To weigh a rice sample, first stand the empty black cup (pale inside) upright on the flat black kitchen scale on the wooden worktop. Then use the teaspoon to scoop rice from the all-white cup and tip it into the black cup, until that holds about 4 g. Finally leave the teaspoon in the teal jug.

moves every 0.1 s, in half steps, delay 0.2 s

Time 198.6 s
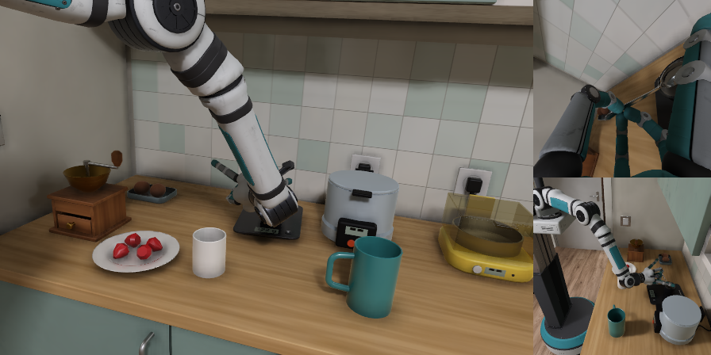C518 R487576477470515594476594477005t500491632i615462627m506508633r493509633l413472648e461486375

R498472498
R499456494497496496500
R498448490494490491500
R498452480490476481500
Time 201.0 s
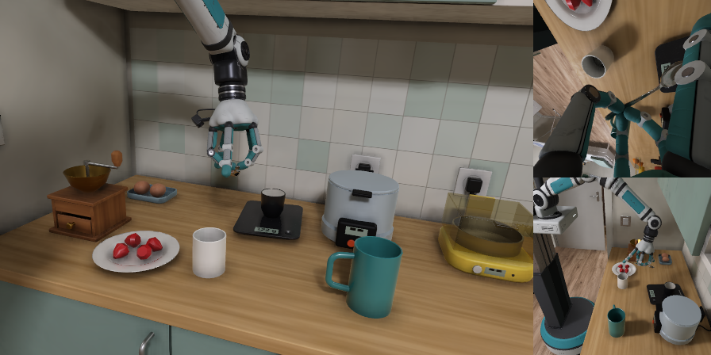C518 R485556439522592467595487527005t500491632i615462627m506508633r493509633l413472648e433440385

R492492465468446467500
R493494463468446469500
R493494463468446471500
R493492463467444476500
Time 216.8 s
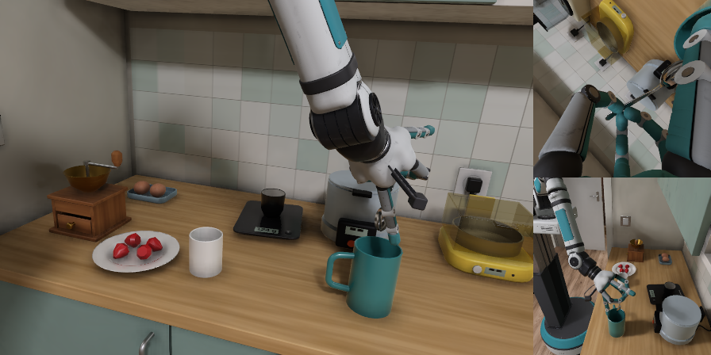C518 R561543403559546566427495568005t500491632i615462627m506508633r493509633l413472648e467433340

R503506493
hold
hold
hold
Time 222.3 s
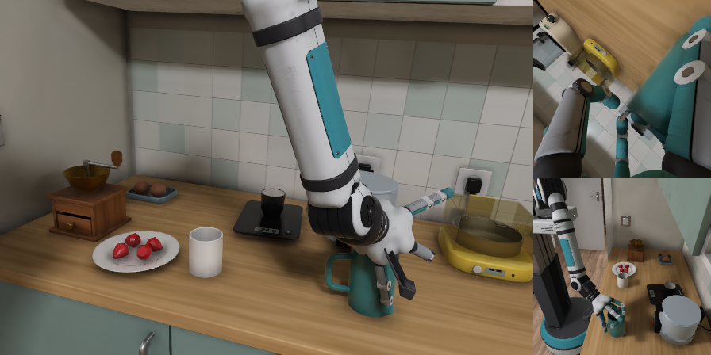C518 R563573399562547562433491574024t500481632i613463629m512518632r489516633l388464630e477455343

Rl498499498
R496496499m500499500l496499496
R496488499m500499500l499500499
R495474497m500499500
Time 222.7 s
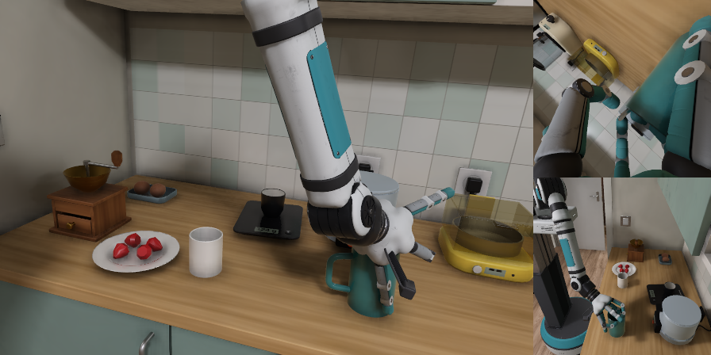C518 R563573399562547562433491574023t500481632i613463629m512517633r489516633l388464630e477455343

R493454495m500499500
R490438492m499499500
R492428489
R490424488
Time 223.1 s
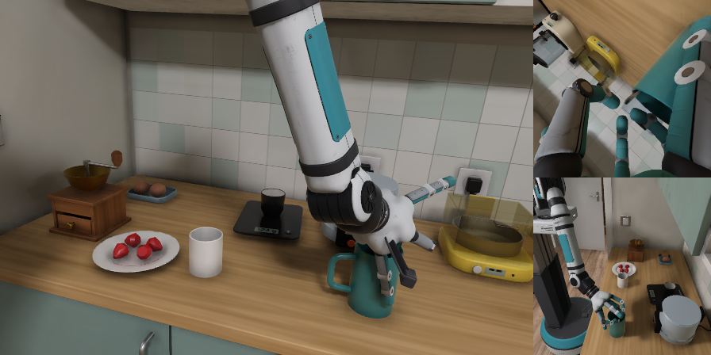C518 R562565398562547562433491574023t500481632i613463629m512516633r489516633l387464629e475447342

R483416483
R478406478
R475398474
R473396474
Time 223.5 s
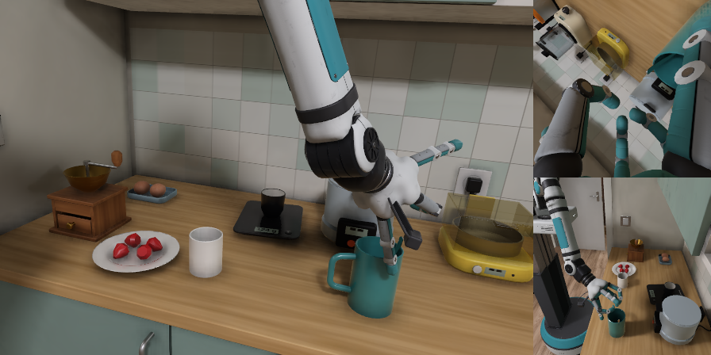C518 R559547395562547562433491574022t500481632i613463629m511515633r489516633l387464629e467432338

R473398474
R475404476
R480424479
R487446486
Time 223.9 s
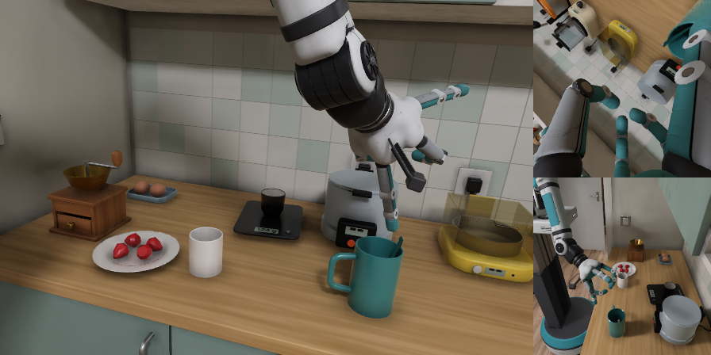C518 R554526390562547562433491574022t500481632i613463629m511515633r489516633l387464629e455415332

R493474493
hold
hold
hold
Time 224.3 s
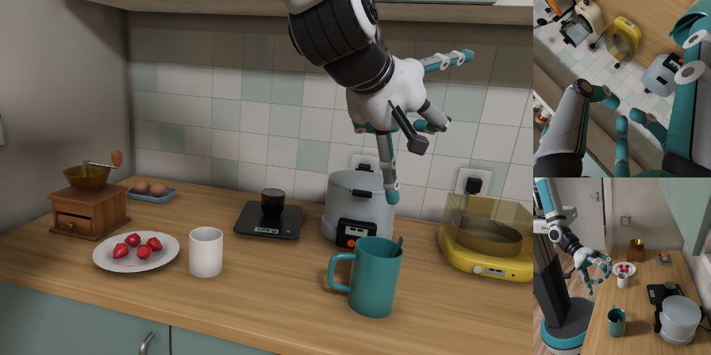C518 R552519388562547562433491574022t500481632i613463629m511515633r489516633l387464629e450411330

hold
hold
hold
hold
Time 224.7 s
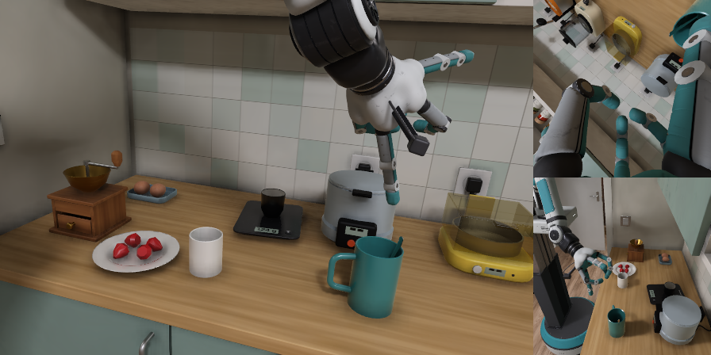C518 R552519388562547562433491574022t500481632i613463629m511515633r489516633l387464629e450411330

hold
hold
hold
hold
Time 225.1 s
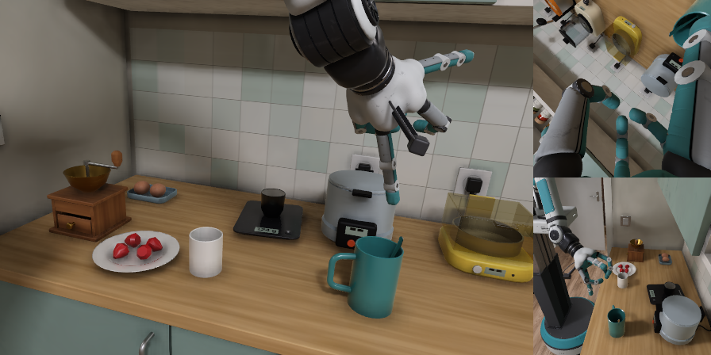C518 R552519388562547562433491574022t500481632i613463629m511515633r489516633l387464629e450411330

hold
hold
hold
hold
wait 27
done
